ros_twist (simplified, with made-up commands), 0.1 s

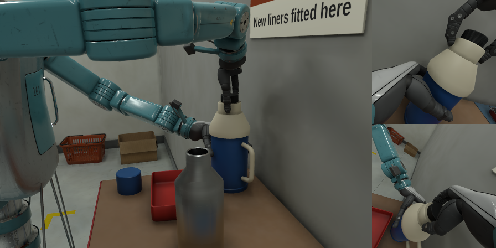R 594 -134 222, 1 -1 -100, 51 86 0, 50, tips 15 15 124, 22 79 125, 4 79 126. L 597 -131 100, 10 -93 -34, -99 -10 0, 92, tips 16 10 123, 21 -100 126, 5 -96 126. Base. Camera 299 -812 379, 25 93 -27, 96 -27 -4

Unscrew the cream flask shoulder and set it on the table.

right_twist: {linear: {x: -0.011, y: 0.003, z: 0.002}, angular: {x: 0.01, y: 0.08, z: 1.41}}
right_gripper: {position: 0.035}
right_thumb: {thumb_x: 0.000, thumb_y: 0.000, thumb_z: 0.000}
right_index: {index_x: 0.000, index_y: 0.000, index_z: 0.000}
right_middle: {middle_x: 0.000, middle_y: 0.000, middle_z: 0.000}
left_twist: {linear: {x: 0.000, y: 0.000, z: 0.000}, angular: {x: 0.00, y: 0.00, z: 0.00}}
left_gripper: {position: 0.077}
left_thumb: {thumb_x: 0.000, thumb_y: 0.000, thumb_z: 0.000}
left_index: {index_x: 0.000, index_y: 0.000, index_z: 0.000}
left_middle: {middle_x: 0.000, middle_y: 0.000, middle_z: 0.000}
cmd_vel: {linear: {x: 0.000, y: 0.000}, angular: {z: 0.00}}
